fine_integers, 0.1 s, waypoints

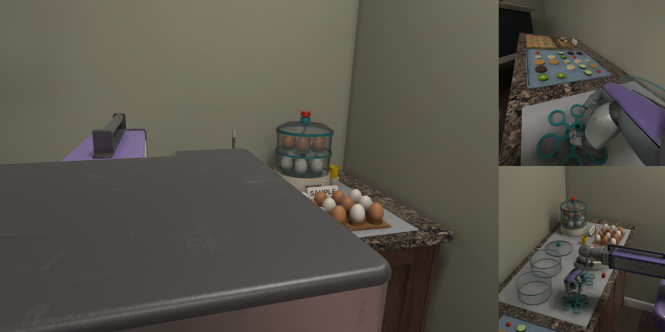R 559 131 79, -31 31 -90, 71 70 0, 17, tips 15 22 121, 15 73 123, 6 36 87, -8 31 78, -18 32 71. Base. Camera -322 -40 440, 92 -29 -27, -29 -96 3
55908,13061,7900,-10438,-25069,-2387,1719,1510,2216,12143,1511,7258,12284,600,3611,8741,-840,3130,7845,-1837,3215,7051,0,0,0

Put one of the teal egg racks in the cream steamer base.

56041,12811,4500,-10421,-25050,-2435,1748,1510,2197,12144,1443,7310,12299,597,3587,8726,-927,3160,7793,-1718,3238,7068,13,90,6
